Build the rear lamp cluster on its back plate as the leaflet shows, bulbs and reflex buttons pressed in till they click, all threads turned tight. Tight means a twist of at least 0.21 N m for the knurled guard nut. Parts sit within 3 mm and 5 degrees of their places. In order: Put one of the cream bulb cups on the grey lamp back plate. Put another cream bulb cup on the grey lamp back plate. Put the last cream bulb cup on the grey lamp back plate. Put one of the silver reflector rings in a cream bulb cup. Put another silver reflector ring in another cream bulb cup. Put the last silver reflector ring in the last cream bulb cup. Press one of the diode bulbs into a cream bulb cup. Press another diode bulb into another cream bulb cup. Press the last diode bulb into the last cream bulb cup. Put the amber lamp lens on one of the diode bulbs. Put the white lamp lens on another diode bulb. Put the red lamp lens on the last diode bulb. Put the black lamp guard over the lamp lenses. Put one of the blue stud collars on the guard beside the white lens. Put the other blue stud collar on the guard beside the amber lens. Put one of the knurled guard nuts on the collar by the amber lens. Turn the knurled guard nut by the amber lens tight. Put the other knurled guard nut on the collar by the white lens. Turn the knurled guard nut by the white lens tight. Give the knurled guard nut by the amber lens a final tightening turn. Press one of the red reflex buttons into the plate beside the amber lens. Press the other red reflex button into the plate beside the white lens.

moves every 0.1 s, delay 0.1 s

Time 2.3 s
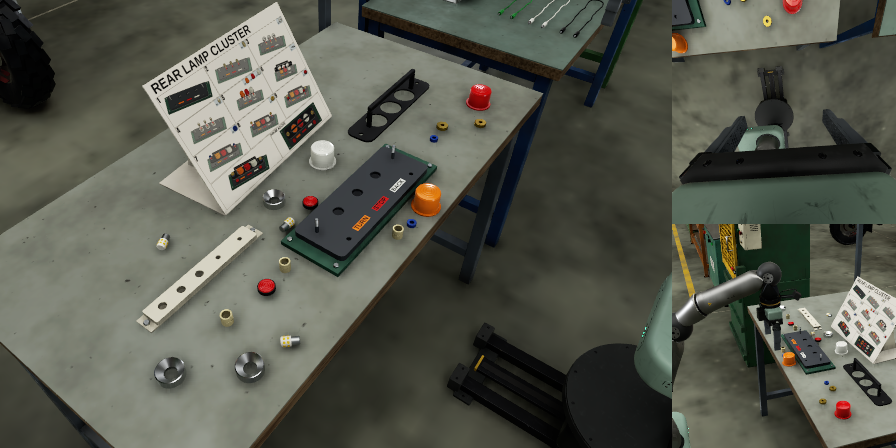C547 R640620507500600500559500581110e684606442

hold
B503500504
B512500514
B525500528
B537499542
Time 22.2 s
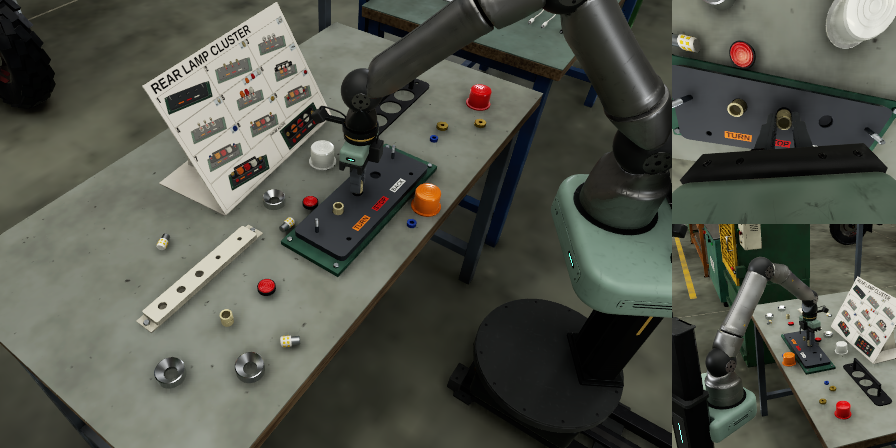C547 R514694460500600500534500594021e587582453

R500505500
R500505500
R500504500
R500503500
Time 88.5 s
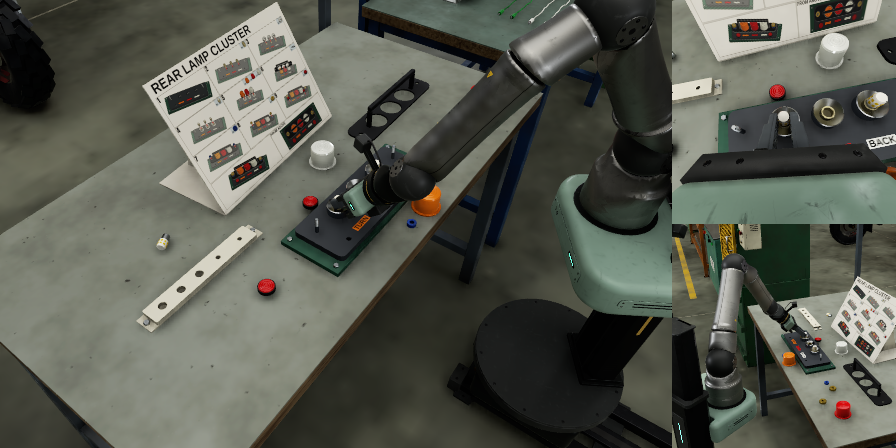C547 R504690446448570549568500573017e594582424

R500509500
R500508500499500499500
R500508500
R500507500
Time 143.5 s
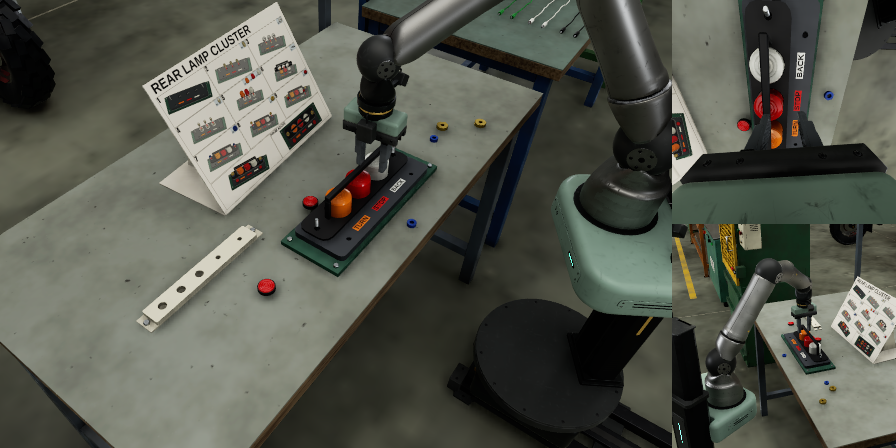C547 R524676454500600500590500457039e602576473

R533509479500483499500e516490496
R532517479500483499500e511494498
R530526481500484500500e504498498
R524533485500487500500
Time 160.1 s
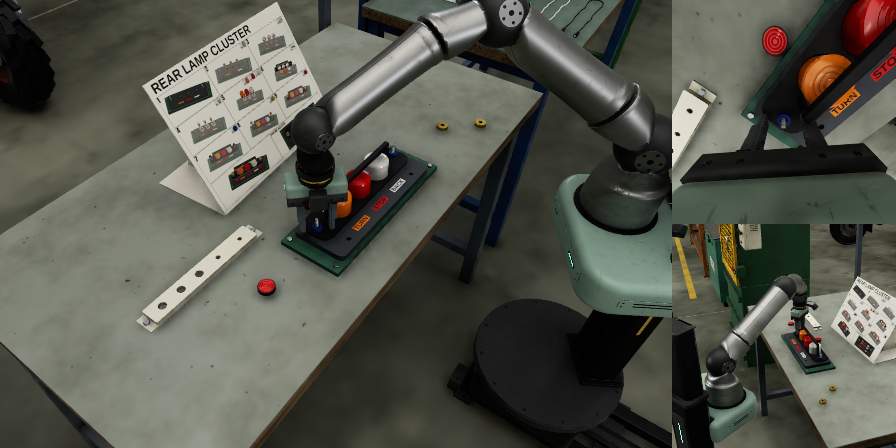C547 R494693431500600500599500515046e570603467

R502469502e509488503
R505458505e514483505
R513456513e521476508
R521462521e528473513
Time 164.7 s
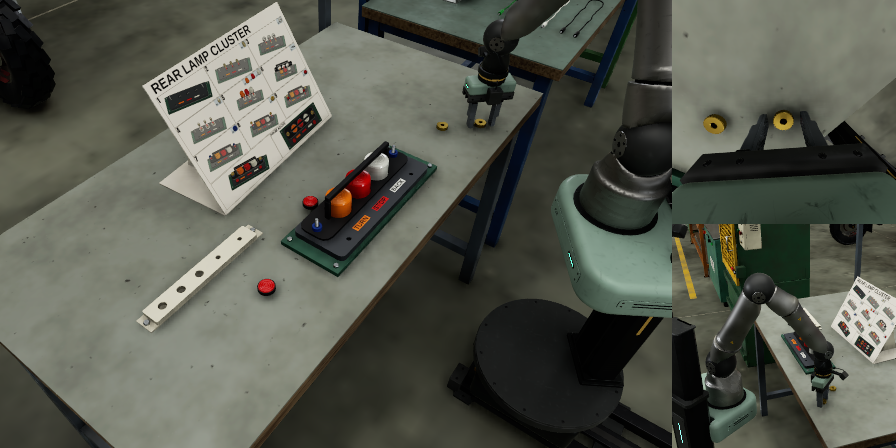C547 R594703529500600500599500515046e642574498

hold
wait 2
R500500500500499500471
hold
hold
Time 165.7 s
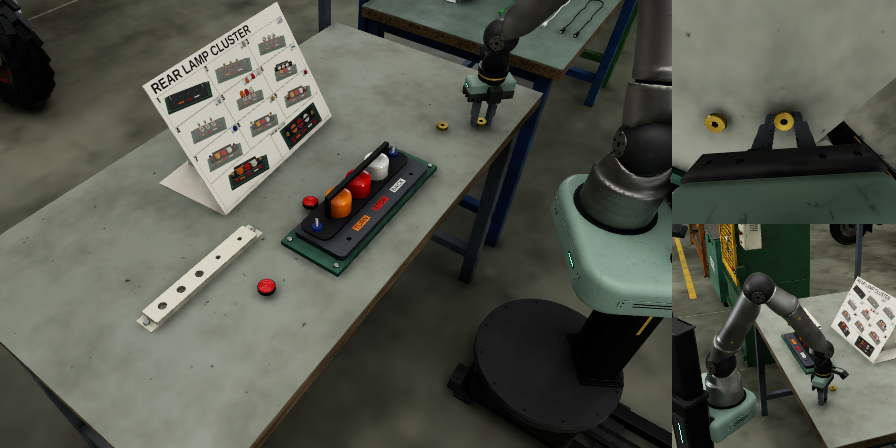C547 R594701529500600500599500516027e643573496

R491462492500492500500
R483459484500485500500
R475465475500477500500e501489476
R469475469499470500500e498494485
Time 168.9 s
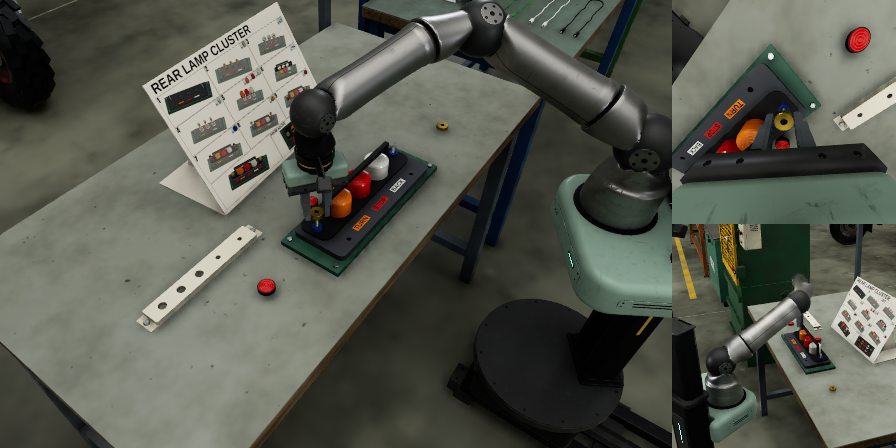C547 R493686431500600500404500471027e567616482

hold
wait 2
R500500500
R500502500
R500504500
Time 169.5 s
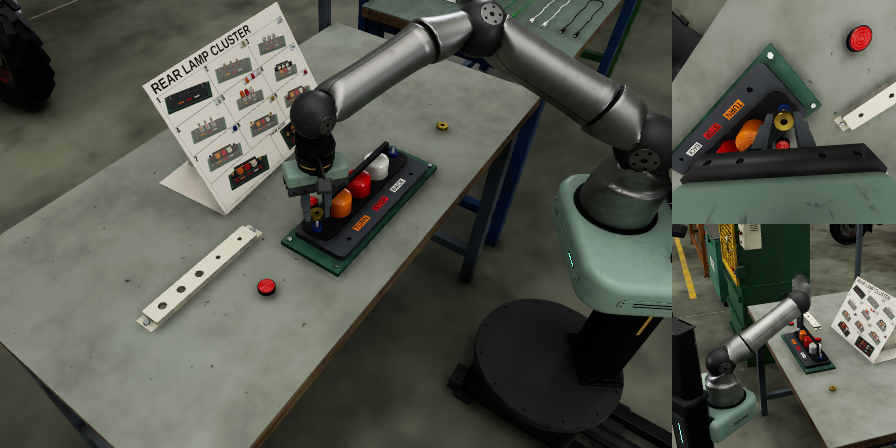C547 R493687432500600500404500471027e567617482

R500505499
R501505499
R501505500
R500505501
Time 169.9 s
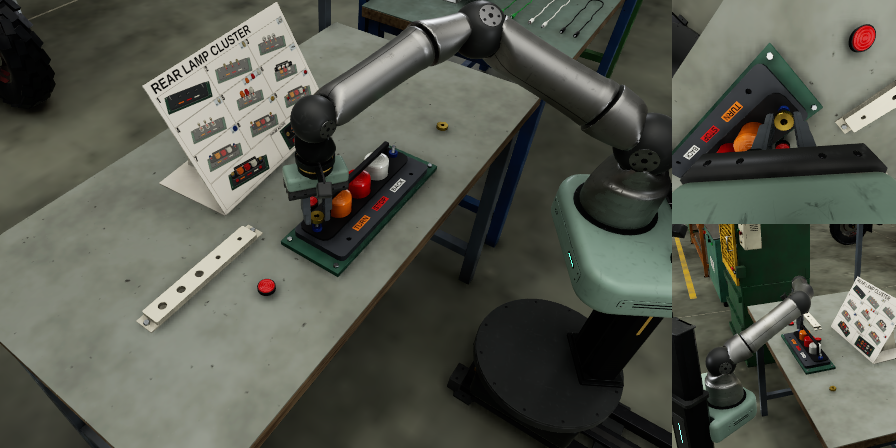C547 R494689431500600500404500471027e567617482

R500505500
R500504500
R500503500
hold
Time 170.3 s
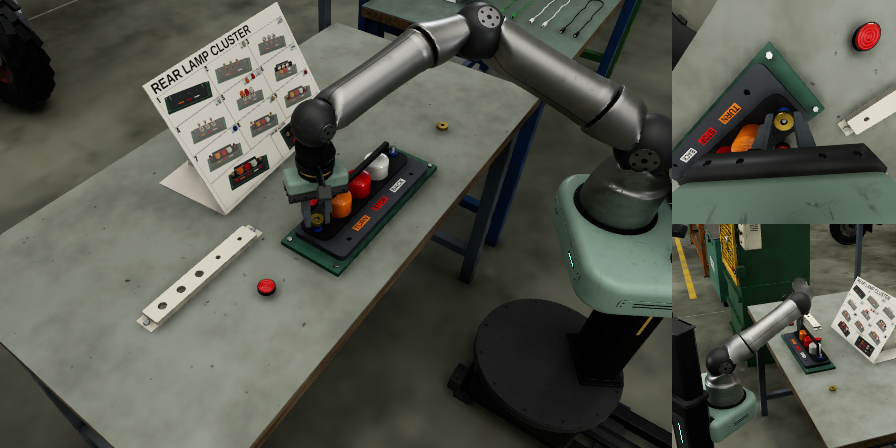C547 R493691432500600500404500471027e567618483

hold
R501501500500514500500
R501501500500530500500
R501501500500541500500e501494496
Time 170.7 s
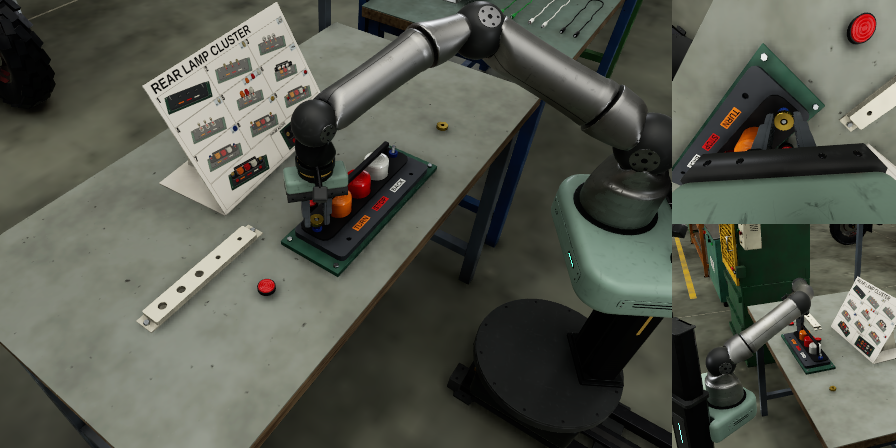C547 R493691432500600500400500492027e567616482

R501501500500548500500
R501501500500551500500
R501501500500552499500e503490492
R501500500500552499500
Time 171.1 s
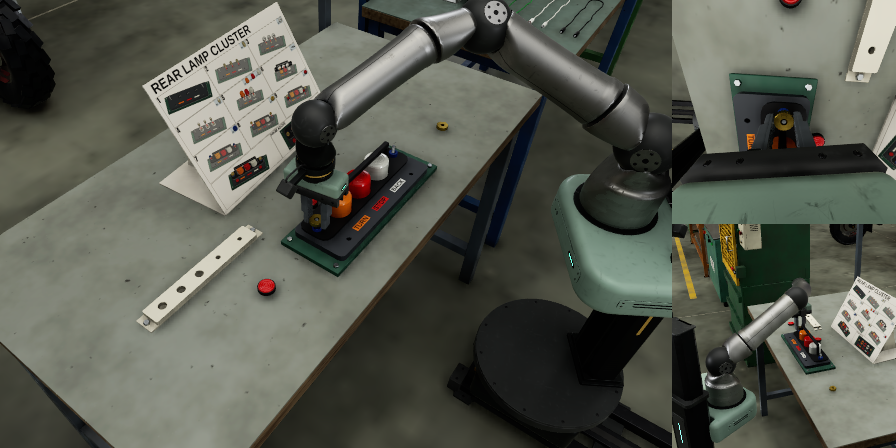C547 R493691431500600500422500562027e568612479

R501500500500552500500
R501500500500552500500e502491491
R501500500500552499500
R501500500500552499500
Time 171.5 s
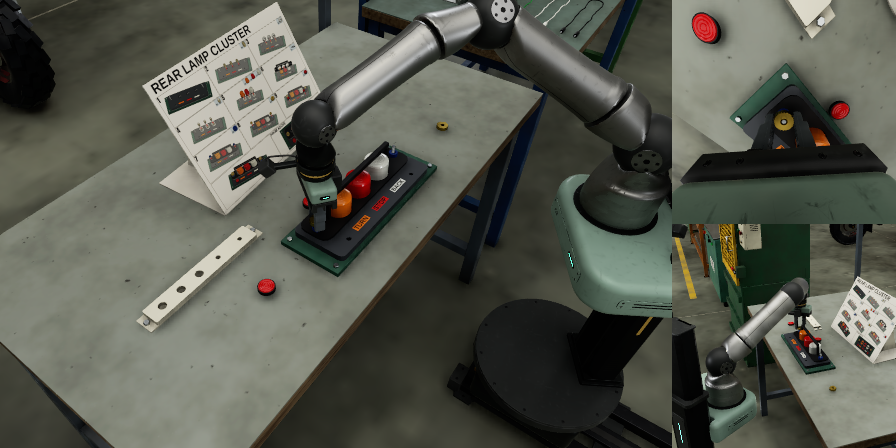C547 R493691431500600500489500599027e569608474

R500500500500552500500e502490489
R500500500500552500500
R500500500500552500500
R500500500500551500500e503492488
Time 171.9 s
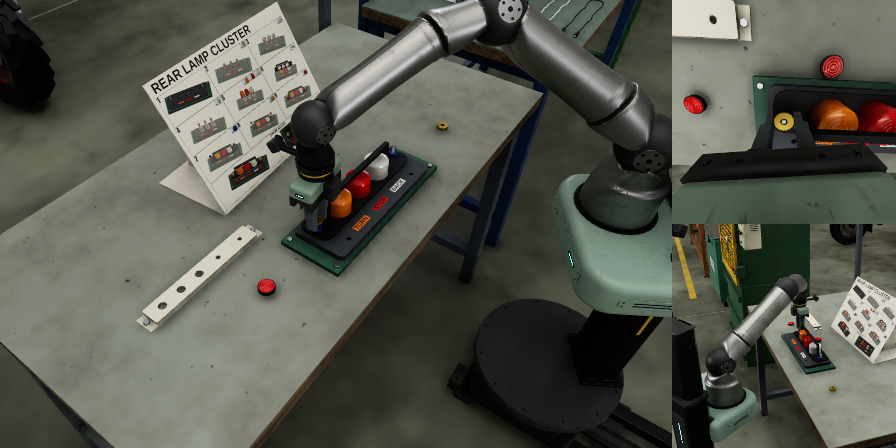C547 R493691431500600500563500577027e571603469

R500500500500551500500
R500500500500552500500
R500500500500552500500e502493488
R500500500500551500500
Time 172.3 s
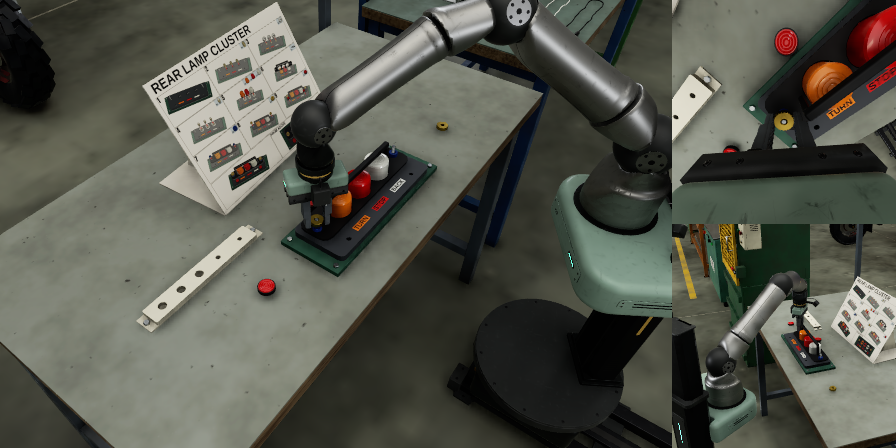C547 R493691431500600500600500509027e572600463

R500500500500551500500
R500500500500551500500e503495487
R501500500500550500500
R501500500500544500500
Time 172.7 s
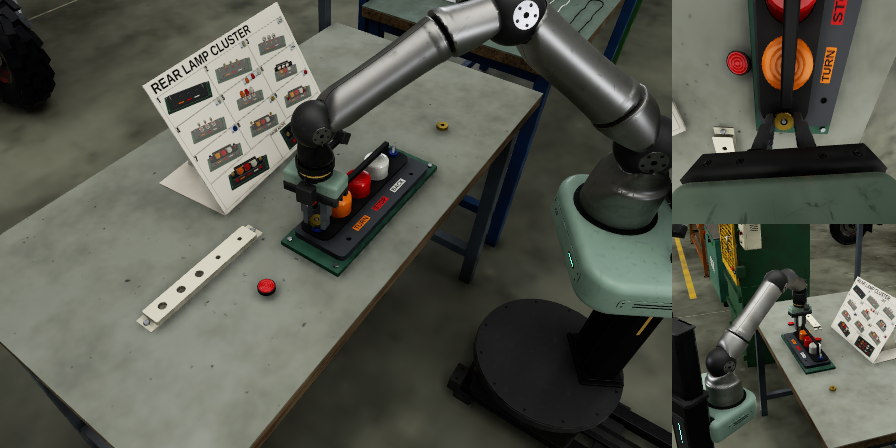C547 R493691431500600499578500437027e573598458

R501500500501535499500
R501500500500520499500
hold
hold
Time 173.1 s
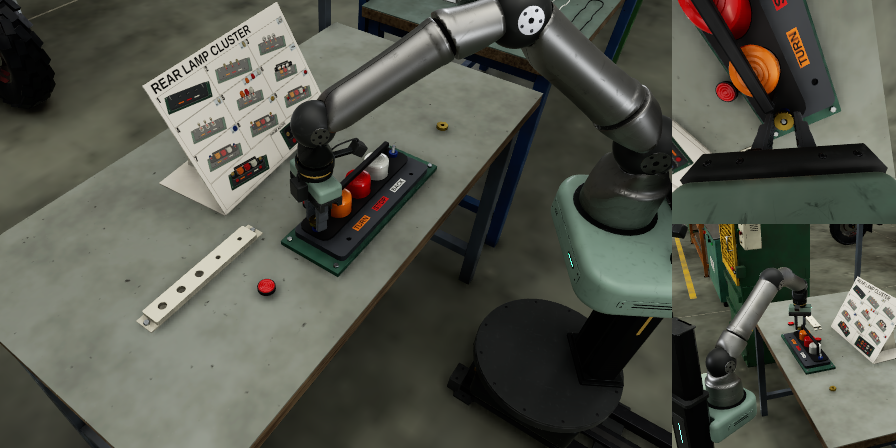C547 R493691431500600500552500415027e573597454

R501497500500485500510
R501494500500469500506
R500492500500457500500
R499493500500450500500
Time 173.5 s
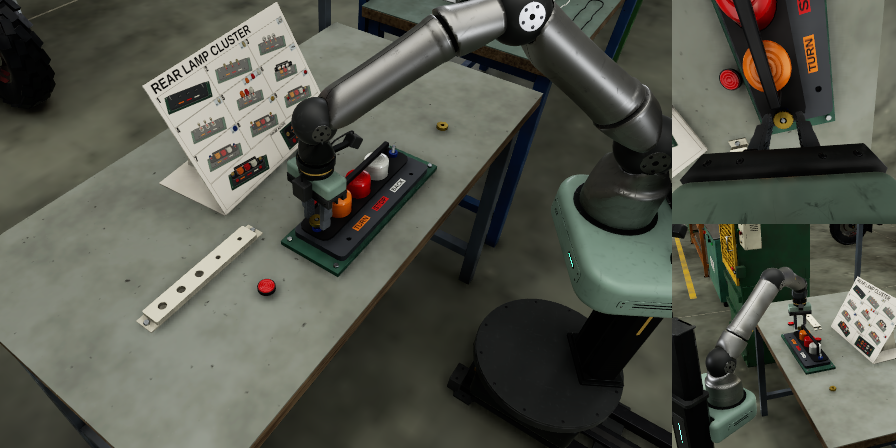C547 R494689431500600500582500443033e574597457

R500493500500447500500e498504515
R501494500500446500500e498504516
R500496501500447500500e498505514
R500499500500447500500e497507513
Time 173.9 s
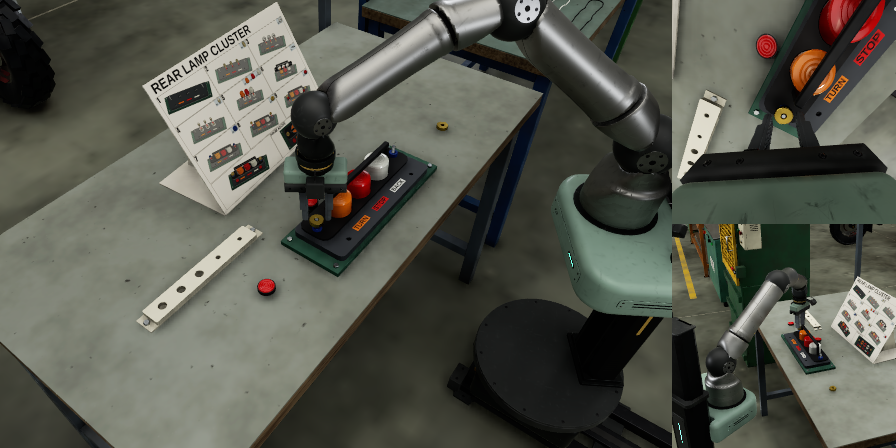C547 R494687431500600500598500520033e573598463

R500500500500447500500
R500500500500447500500
R500500500500447500500e496510514
R500501500500447500500
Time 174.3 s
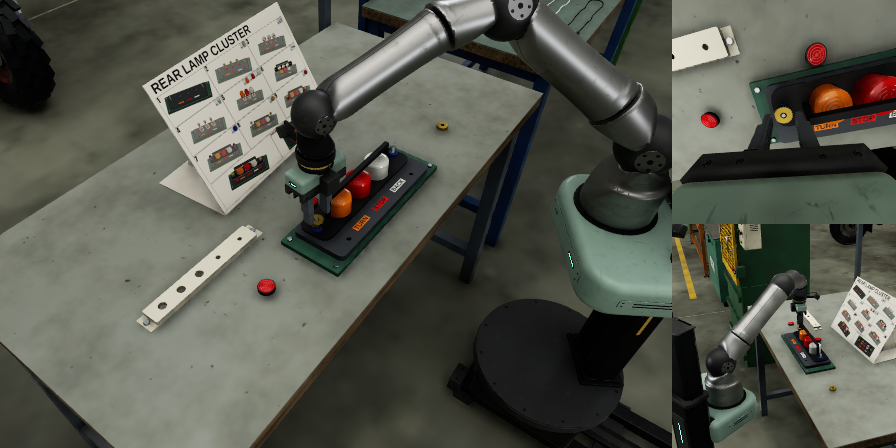C547 R494687431500600500553500585033e572602469

R500500500500446500500
R500500500500446500500e496510512
R500500500500447500500
R500501501500447500500
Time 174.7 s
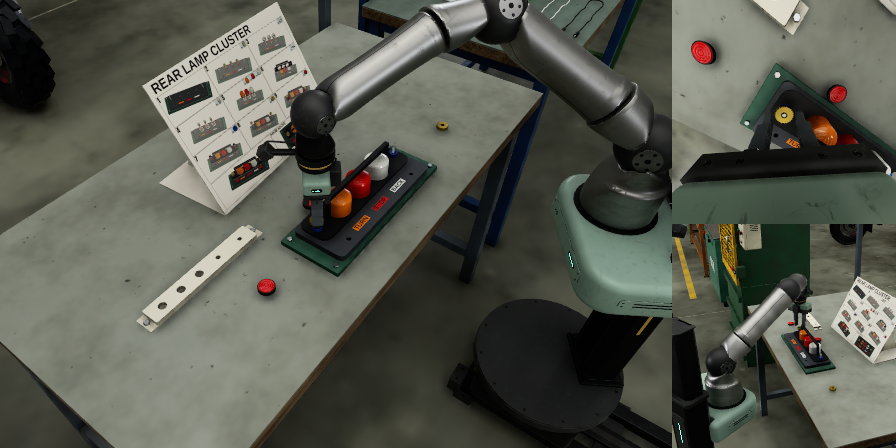C547 R494687432500600500474501597033e570606474

R500500500500447500500e497512511
R500500500500447500500
R500500500500447500500
R500500500500446501500e497511510
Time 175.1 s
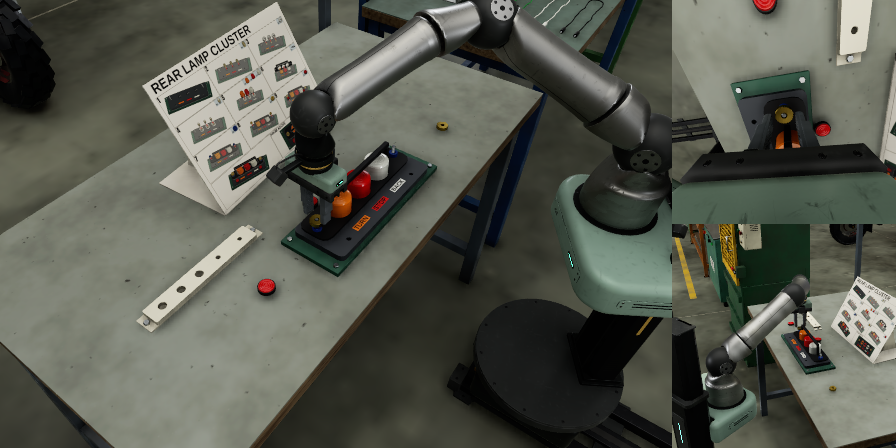C547 R494687431500600500412500548033e569611478

R500501500500447501500
R500500500500447500500
R500500499500447500500e496512507
R500500500500447500500
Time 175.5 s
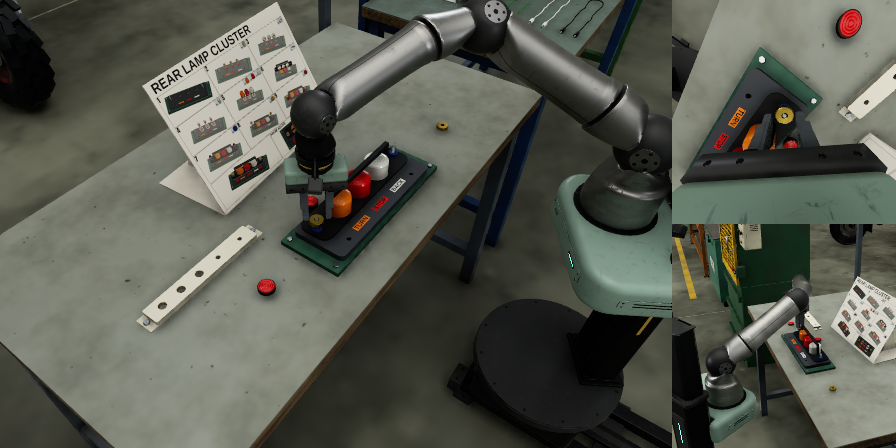C547 R494687431500600500405500469033e568616482

R500501500500446500500e497512507
R500500500500446500500
R500500501500447500500e497512506
R500500500500447501500
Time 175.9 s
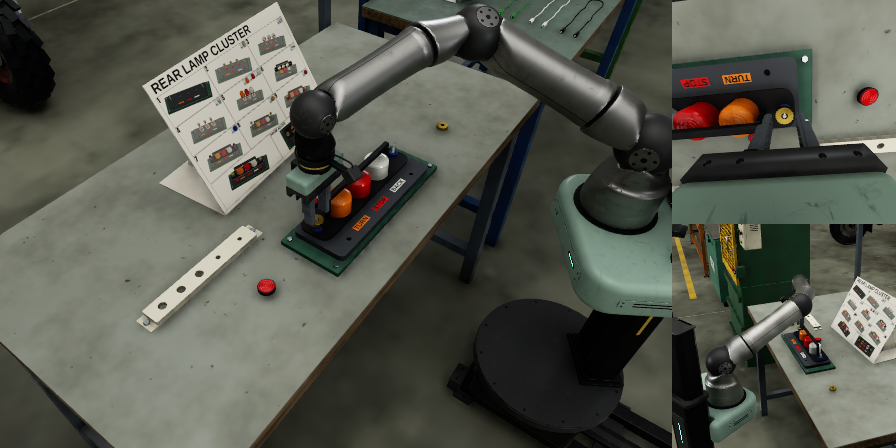C547 R494687432500600500458500409033e566621485

R500501500500447500500
R500502499500448500500e497512504
R500509499500454500500
R500515500500464500500
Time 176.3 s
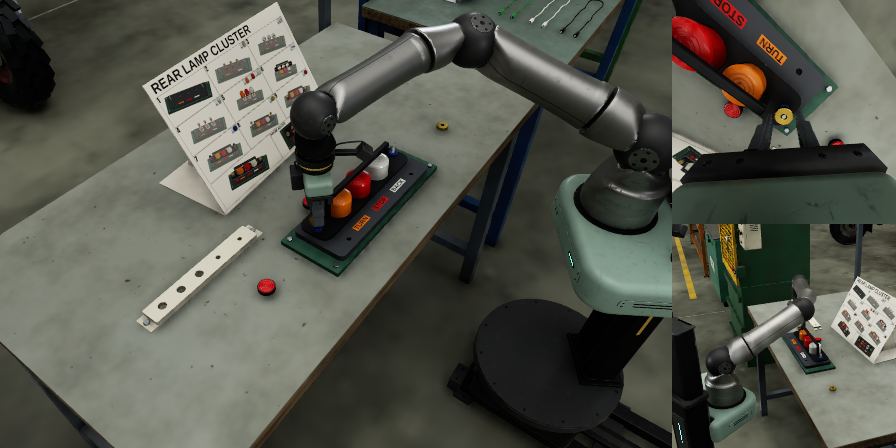C547 R494688432500600500532500405033e565626486

R500511500500480500500
R500504501500493500500
hold
hold
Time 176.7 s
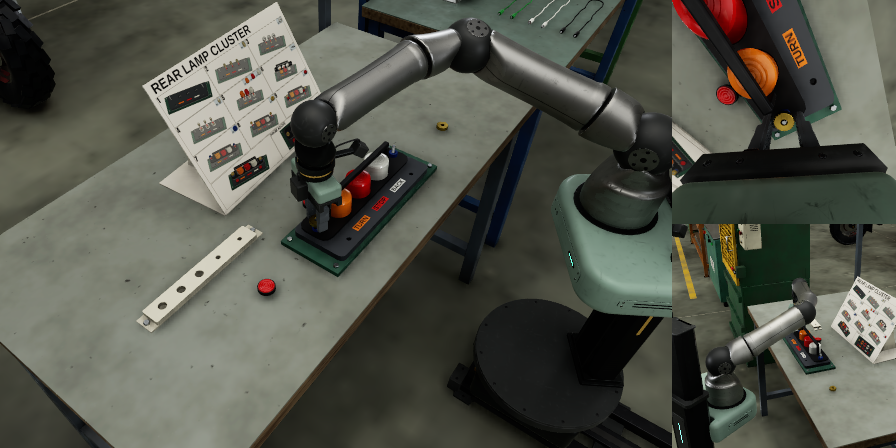C547 R494691432500600500549500413033e565627487

R500500500500515500484e500500500
R500500500500531500500
R500500500500543500500
R500500500500550500500e502492497
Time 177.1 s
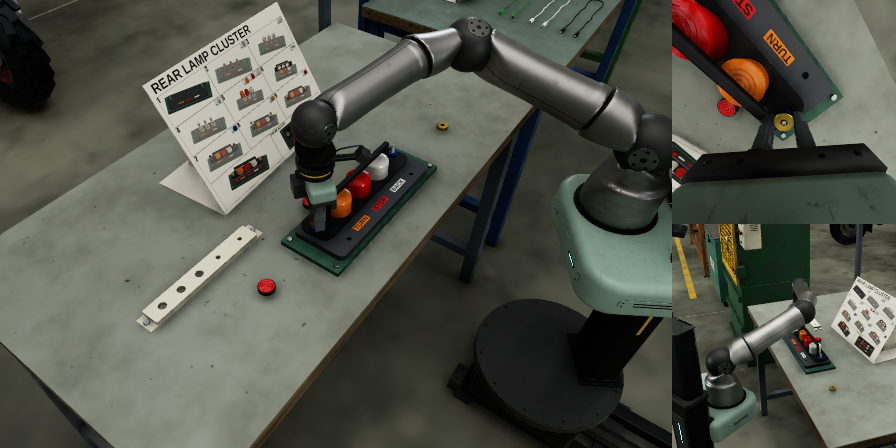C547 R494691431500600500511500401026e565625486

R500500500500553500500
R500500500500553500500
R500500500500553500500e502490496
R500500501500554500500
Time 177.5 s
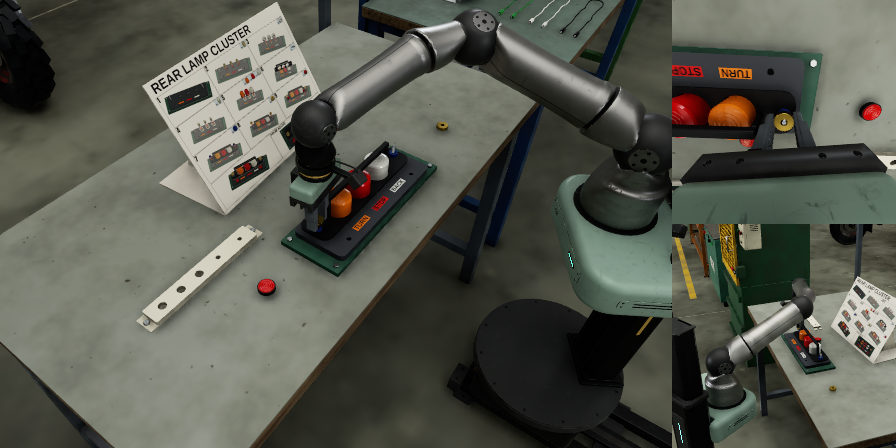C547 R494691431500600500436500423026e566621484

R500500501500554500500e502490495
R500500501501553500500
R500500501501553500500
R500500501500553500500e502490493
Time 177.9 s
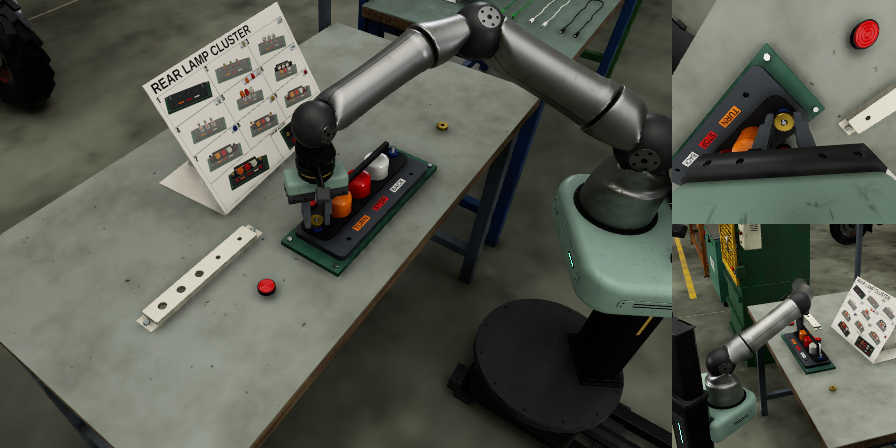C547 R493691431500600500400500494026e567616481

R500500501500554500500
R501500501500554499500
R501500501500553499500e502490492
R501500501500553499500
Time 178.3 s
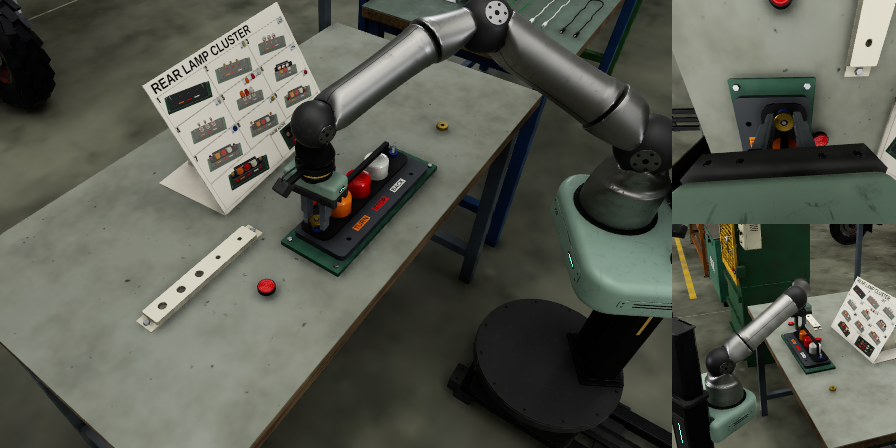C547 R493691431500600500427500569026e568612478

R501500501500554499500
R501500501500554499500e503491490
R501500501500553499500
R501500500500553500500
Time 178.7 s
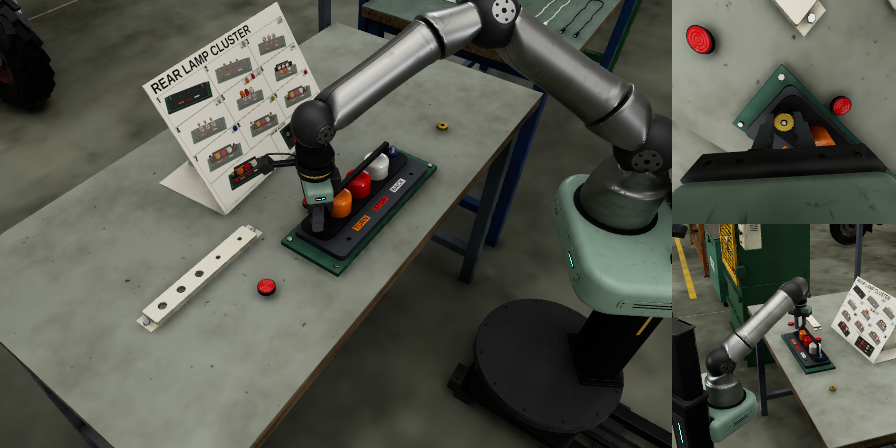C547 R493691431500600500500500600027e570607473

R501500500500553500500e502490489
R501500500500554499500
R501500500500554499500
R501500500500553500500e503492488
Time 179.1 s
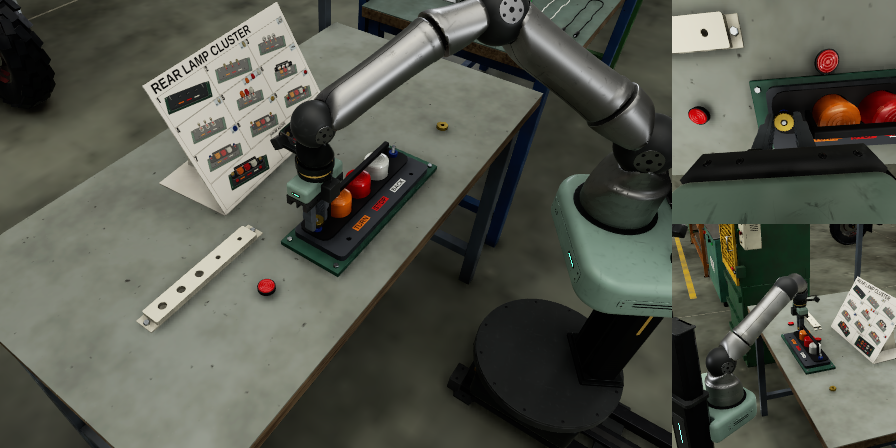C547 R493692432500600500573500568027e571603468

R501500500500553500500
R501500500500554500500
R501500500500554500500e502493487
R501500499500553499500
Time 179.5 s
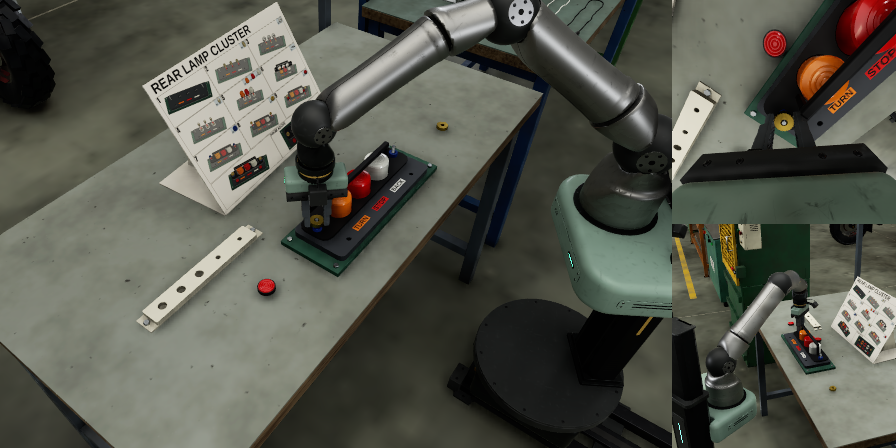C547 R493692432500600500599500483027e572599462

R501500499500553500500
R500500500500552500500
R500500500500545500500e501497489
R500500500500536500500
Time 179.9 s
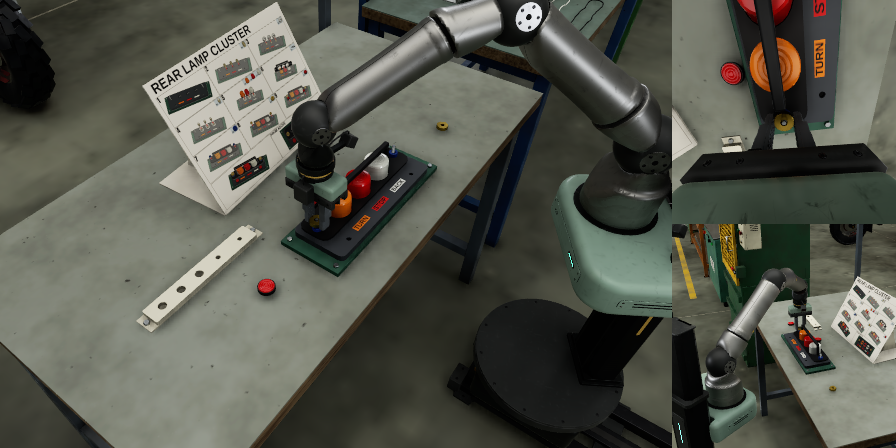C547 R494692432500600500568500426026e573597456

R500500500500521500500
hold
hold
R500497500500485500510
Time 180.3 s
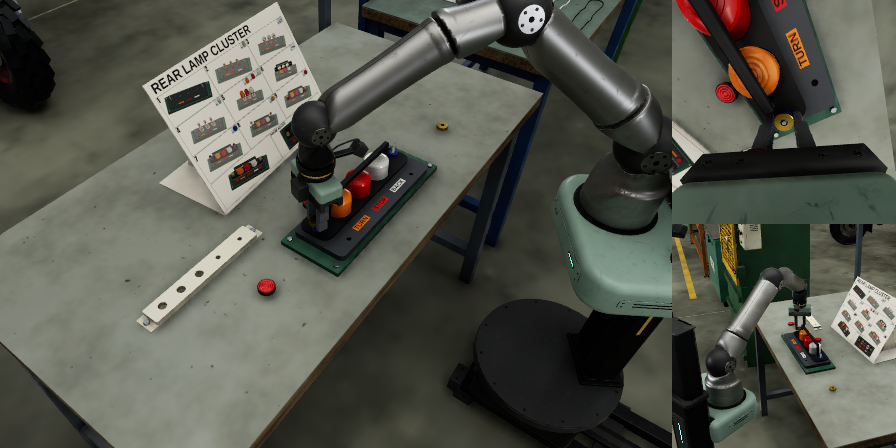C547 R494692432500600500553500415026e573597455

R500494500500469500507
R500493501500458500500
R500493499500451500500
R500493500500448500500
